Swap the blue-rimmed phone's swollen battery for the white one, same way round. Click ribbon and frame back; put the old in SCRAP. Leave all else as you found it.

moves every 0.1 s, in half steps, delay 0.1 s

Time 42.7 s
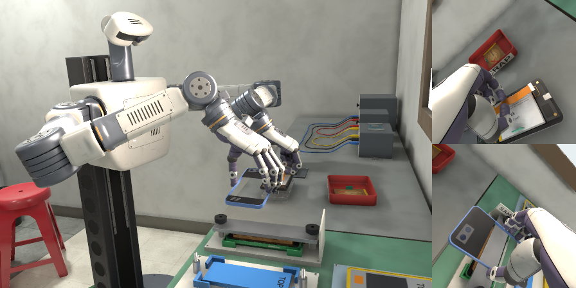C516 R517576436500600500594500466071t516505625i521591625m504591625r488586622l473587609e417553426 L544595499499600502405498530000t517465606i519444607m506457570r490459562l478460556e545549585

hold
hold
L503508501500508500500
L503514501500516500500
L503514501500514500500
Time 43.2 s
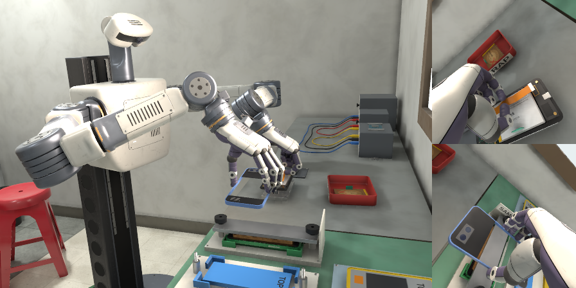C516 R517576436500600500594500466071t516505624i521591625m504591625r488586622l473587609e417554426 L544597498499600502406498535000t517465606i519444607m506457570r490459562l478460556e545550587

L500510500
L499508498
L500510500
L500512500
L500514500
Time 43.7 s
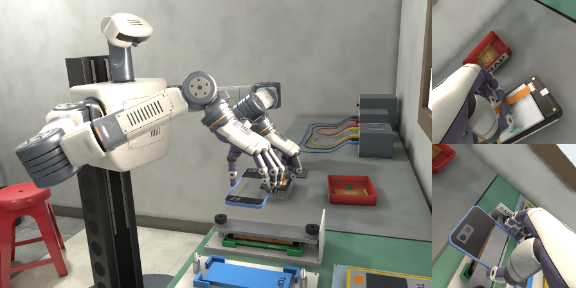C516 R516576436500600500594500466071t516505625i521591625m504591625r488586622l473587609e417554426 L544598498499600502407498537000t517465605i519444607m506457570r490459562l478460556e545551587

L500516500
Rt501552485i500466496 L500518500
hold
L500512500
L500506500
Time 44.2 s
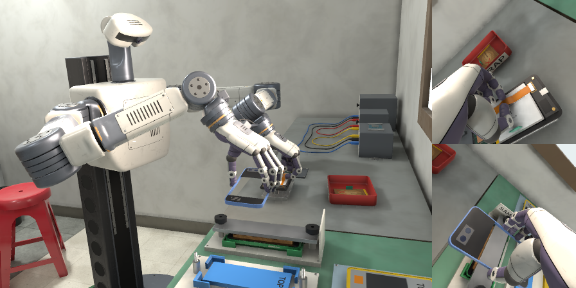C516 R516576436500600500594500466071t514505624i521591625m504591625r488586622l473587609e417554426 L544599498499600502407499537000t517465605i519444607m506457570r490459562l478460556e545551587

L500500500
L500496500
L500492500
hold
Rt504553486m501483497
